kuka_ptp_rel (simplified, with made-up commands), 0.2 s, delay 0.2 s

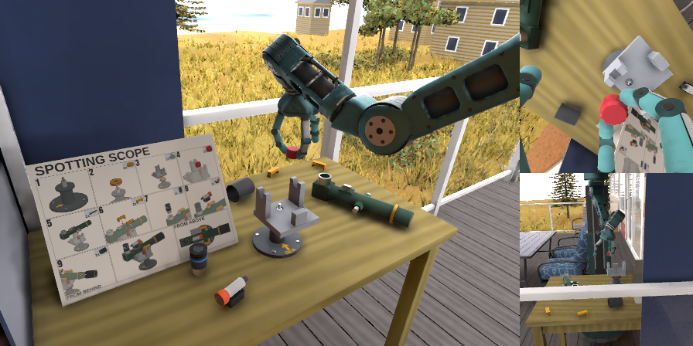R joints -16 43 74 -44 -111 -108, 588 65 257, 0 -2 -100, -26 97 -2, 76, tips 0 -86 148, 24 14 154, -22 13 153. Torso joints 792. Base. Camera -20 572 589, 74 -49 -46, -54 -84 4

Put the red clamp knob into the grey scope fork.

PTP_REL {A1 -0.91, A2 0.34, A3 -9.22, A4 2.85, A5 1.56, A6 9.69}
GRIP(60.4)
